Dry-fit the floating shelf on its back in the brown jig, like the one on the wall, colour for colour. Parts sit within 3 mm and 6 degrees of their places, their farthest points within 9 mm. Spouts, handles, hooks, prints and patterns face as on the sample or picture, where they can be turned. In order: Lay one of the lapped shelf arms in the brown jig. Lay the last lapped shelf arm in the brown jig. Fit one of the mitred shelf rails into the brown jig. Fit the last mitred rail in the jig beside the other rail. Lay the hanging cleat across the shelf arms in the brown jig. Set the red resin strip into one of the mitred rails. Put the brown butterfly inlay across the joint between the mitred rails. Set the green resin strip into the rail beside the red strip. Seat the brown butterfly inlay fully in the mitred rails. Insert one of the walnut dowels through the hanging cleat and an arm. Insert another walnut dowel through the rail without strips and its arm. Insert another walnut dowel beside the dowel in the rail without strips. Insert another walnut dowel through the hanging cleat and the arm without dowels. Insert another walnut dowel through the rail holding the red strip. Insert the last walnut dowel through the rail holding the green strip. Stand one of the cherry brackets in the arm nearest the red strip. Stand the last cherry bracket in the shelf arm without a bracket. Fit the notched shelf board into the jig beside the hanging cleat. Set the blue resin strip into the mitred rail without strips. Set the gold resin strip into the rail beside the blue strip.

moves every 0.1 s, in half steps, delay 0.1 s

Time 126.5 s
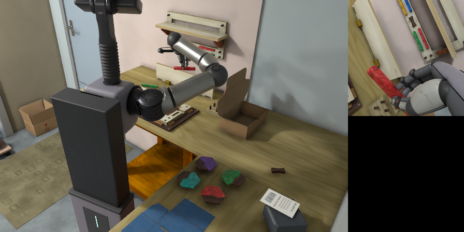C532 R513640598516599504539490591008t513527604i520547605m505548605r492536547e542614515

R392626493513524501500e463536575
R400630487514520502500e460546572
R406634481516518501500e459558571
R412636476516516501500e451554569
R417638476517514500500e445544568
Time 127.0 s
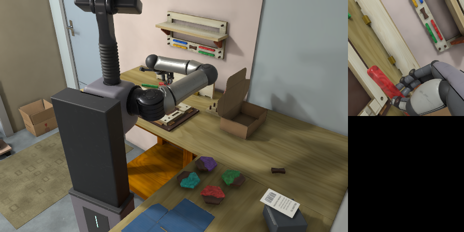C532 R491668597517598510555482582008t513527604i520547605m505548605r492536547e533624533

R424634476516512501500e433524567
R435624477516510501500e428510564
R454602484e437512550
R473578490
R487548495503502500500
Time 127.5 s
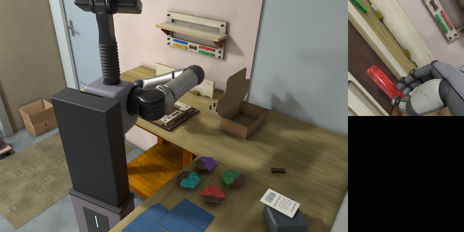C532 R478693593518597518561475575008t513527604i520547605m505548605r492536547e521628545

hold
hold
hold
hold
R500506500
R502512499500500503500
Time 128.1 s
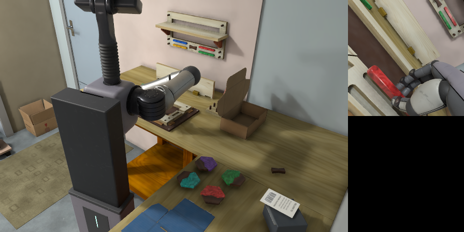C532 R477697593518597519561474575008t513527604i520547605m505548605r492536547e520629546

R502516499501500504500
R503516498501500504500
R500512497
R498506497
R495502496
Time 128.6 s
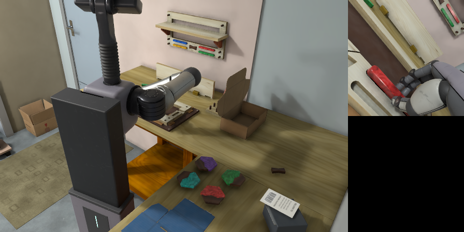C532 R477700593516597519562476575008t513527604i520547605m505548605r492536547e520631545

R494500495497500502500
R498502497488500511500
R501502502477500519500
R505502507467500526500
R506504508464500528500
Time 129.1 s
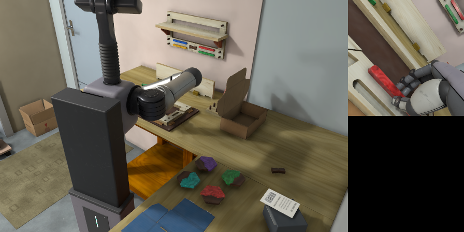C532 R477701592511598514563482576008t513527604i520548605m505548605r492536547e522630544

R505504507473500524500
R502504503
R501504502
hold
hold
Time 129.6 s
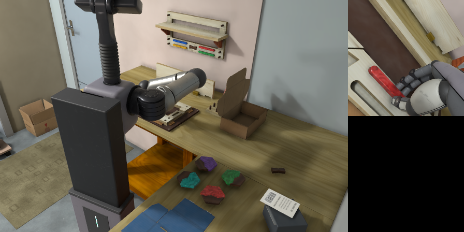C532 R478702593497600498564504577008t513527604i520548605m505548605r492536547e526630541

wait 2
R497502500t500507498i499497499m500497499
Rt500501500i500500501m500499500
Rt500499500i500502500m500502500
R499498498t500497500i500503500m500503500
R499482498t500496500i500504500m500504500e507494495
R500458497t500492500i500511500m500509500r500499502e509484491
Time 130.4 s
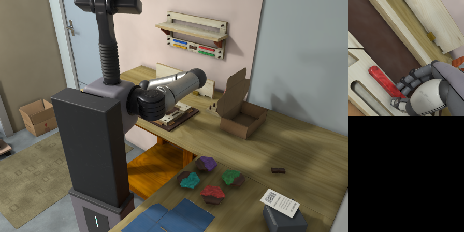C532 R478702593497600498564504577011t512525604i520549605m505550605r492536547e526630541

R507428493500506500500t500488500i500516500m500515500r500499504e516470484
R521412481500514500500t500491500i500513500r500500505
R555420456501536502500r500499505
R588442427501558504500r500499504
R615466406501574504500r500499503e572492415
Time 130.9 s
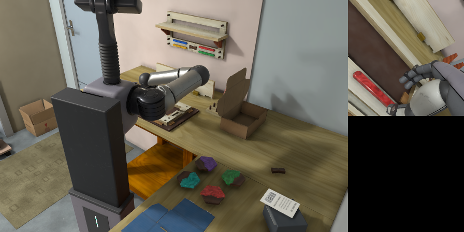C532 R483688589496600498572504569039t512513604i520565605m505565605r492534553e532623535

R627478395502580506500
R629484389501580504500r500500501
R630484386501576504500
R626484384501572504500e562510356
R625482382501570504500e550518346
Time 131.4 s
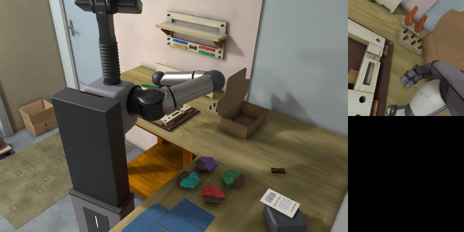C532 R508684569492600503597507524040t512513604i520566605m505566605r492534555e546623511

R625480382501566504500e536524337
R625478382502564506500
R623480383502560506500
R623478383503556508500
R625480386505552511500
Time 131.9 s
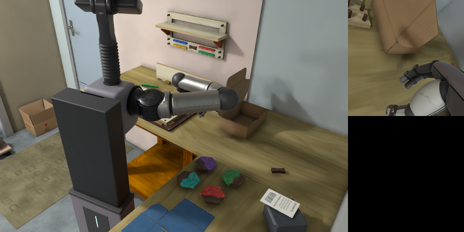C532 R533680546490599509597512481040t512513604i520566605m505566605r492534555e550629477

R629484389508550511500
R634492395512548514500
R637500400515546514500e443548386
R641508405515548511500e449534411
R642518406512550506500
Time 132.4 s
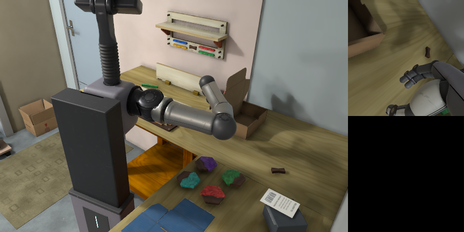C532 R556678527486597518586522453040t512513604i520566605m505566605r492534555e542637454

R639524406504558499500
R635530404495564496500
R630534403485572493500
R627536402478576493500
R621538404472580495500
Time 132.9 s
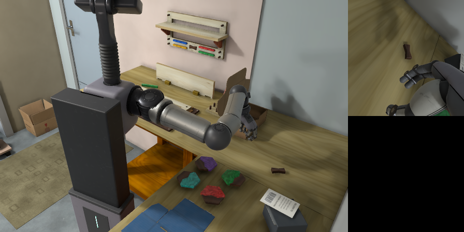C532 R587683505494597525556524421040t512513604i520566605m505566605r492534555e539639448

R617538405469580498500
R610542410468578503500
R600542417469574505500
R577542436475558503500
R552540459483540500500
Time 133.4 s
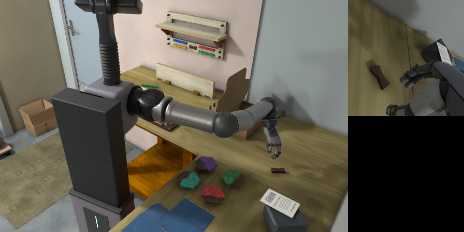C532 R607691487500600508512508401040t512513604i520566605m505566605r492534555e546635461

R528528480
hold
hold
hold
hold
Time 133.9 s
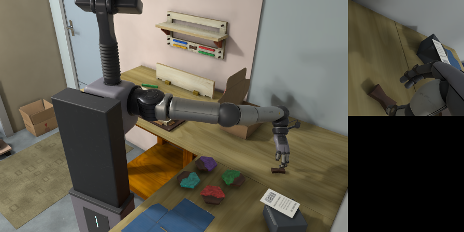C532 R614697482500600500495500400040t512513604i520566605m505566605r492534555e549634473

R498498501
Rt500504500i500496500m500496500
R497504500t500505500i500495500m500495500
R497512500t500505500i500495500
R496520501498498501500t500505500i500495500m500495500
R496526501t500504500i500495500m500495500
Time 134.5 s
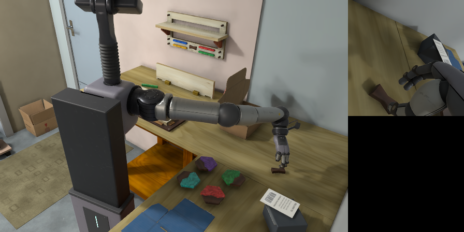C532 R614698482500600500495500400031t512517605i520561605m505561605r492534555e549634473

R496534501t500504500i500494500m500495500
R497542500t500504500i500494500m500495500
R497540500t500505500i500494500m500495500
R498532501t500505500i500494500m500495500
Rt500505500i500494500m500495500
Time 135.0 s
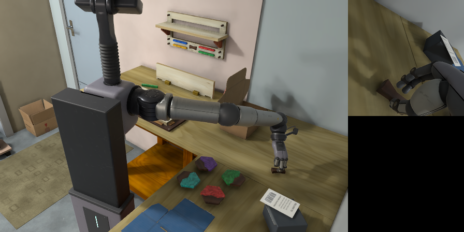C532 R614706482500600500496499400015t512524605i520551606m505553605r492534555e550636476

Rt500505500i500494500m500495500
R497502500t500500499i500499500m500495500
Rt501505498i499496498m500499499
Rt501511496i499494497m500497497r500500498
Rt502517495i499493497m500496497
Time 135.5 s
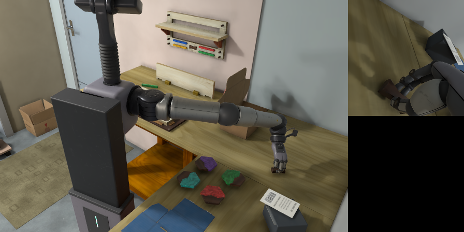C532 R614707481500600500496500400011t513525604i520548606m505549605r492534555e550636477

Rt501515496m500495498r500500497
hold
Rr500500498
Rr500500498
R498496501
R498480501r500500498
R497458502500496500500
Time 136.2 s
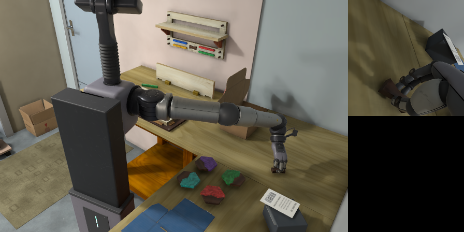C532 R614707482500600500496500400009t512527604i521548605m506550605r492534550e550636477

R496434508500482500500m499494497r500501498
R493420517500464500500
R491426529500444500500t501507498i499496499m499497499r500501498
R491442539498428501500t501505498i499496499m500498500
R489460537498430501500t500496503i500499502m500500503r500499507
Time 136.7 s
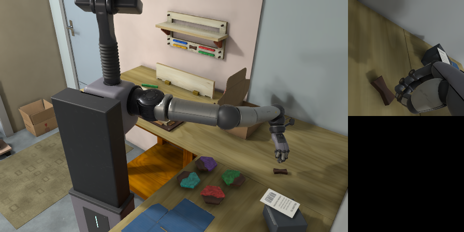C532 R613694485499600500522500402000t513537602i520544604m505545603r492535548e547634466

R492476527500452500500t500497502i500499501m501499502r500499508
Rt500498502i500498500m500498501
Rt500502501m500497501
Rt500501500m499500500
Rt501506498i499496499m500497498r500500499
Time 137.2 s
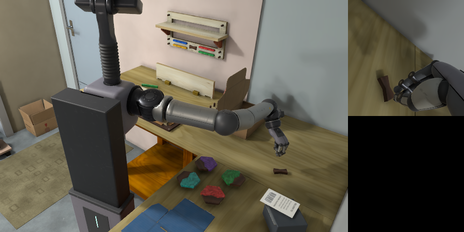C532 R613691489499600499542500409000t512534605i520542605m505543606r492534555e546635461

Rt501510496i499494498m500495497r500500498
R499500498500506500500t501505498i500498499m500499499
R501502492500514500500t500492500i501511501m500511501r500500499
R506504484500530500500t500480501i501520501m501521501r500500501
R509508474499544498500t500478501i500521500m500520500r500500502
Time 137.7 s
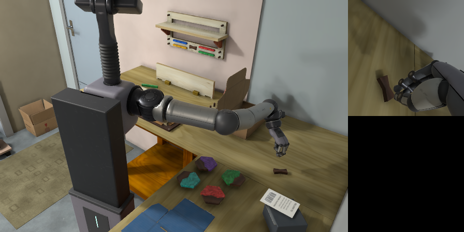C532 R613692487499600500536500407009t513529604i521550606m505552605r492534554e546635463

R511512467500556497500i499515499m500514500
R512516465500562497500i499508499
R511520470502554499500
R507524478500540500500
R504520488500524500500t500499500
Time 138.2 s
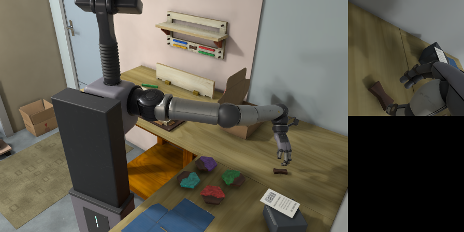C532 R616696481500600500500500400039t513514605i520566605m505565605r492534555e549633472

hold
hold
R497500500
hold
hold
R497506500499500498500t500505500i500495500m500495500
